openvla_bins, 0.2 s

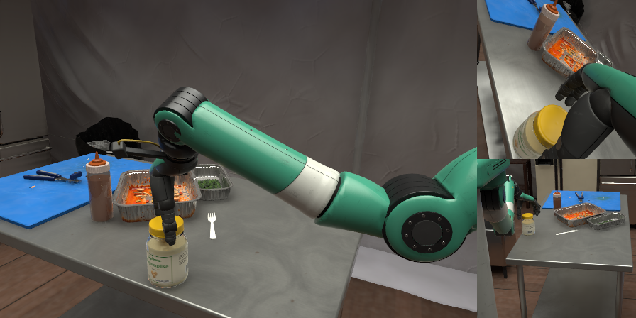R -148 126 695, -2 96 28, -31 -27 91, 102, tips 21 -4 153, 30 118 155, 6 118 154. Camera 450, 2 -96 -28

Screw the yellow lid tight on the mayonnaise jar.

127 128 127 130 63 110 217 128 128 128 128 128 128 128 128 128
